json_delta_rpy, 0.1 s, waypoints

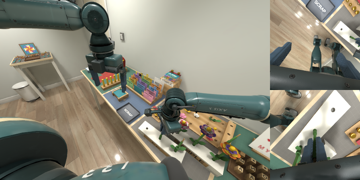R 362 -23 129, -1 0 -100, 87 50 -1, 7. L 353 222 341, 0 0 -100, 0 -100 0, 110. Base. Camera 110 29 550, 74 27 -62, 34 -94 0

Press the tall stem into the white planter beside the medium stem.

{"right": {"position": {"x": 1.6, "y": 1.0, "z": 1.8}, "rotation": {"roll": -0.3, "pitch": 0.1, "yaw": -0.1}, "grip": 0.07}, "left": {"position": {"x": 0.0, "y": -0.1, "z": 0.2}}, "base": {"forward": -0.3, "left": 0.1, "turn_left": 0.0}}
